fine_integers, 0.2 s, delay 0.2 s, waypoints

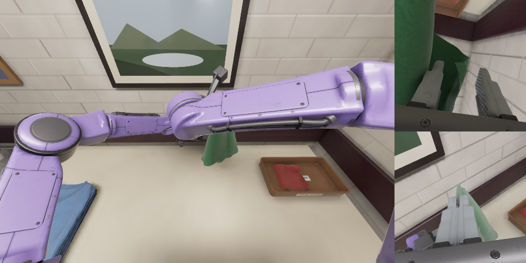R 522 -80 514, 81 -45 -37, -49 -87 0, 2. L 592 -78 323, 11 -93 -34, 99 11 0, 44. Base. Head 0 43. Camera 133 0 758, 73 0 -68, 0 -100 0
52205,-7962,51412,23142,-5960,15636,233,59181,-7767,32256,13597,15278,-9546,4424,0,0,0,10,7500

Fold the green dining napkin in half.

52214,-7864,51479,23177,-6126,15509,509,59499,-9968,31139,13565,15286,-9530,4424,61,0,-6,-3,7502
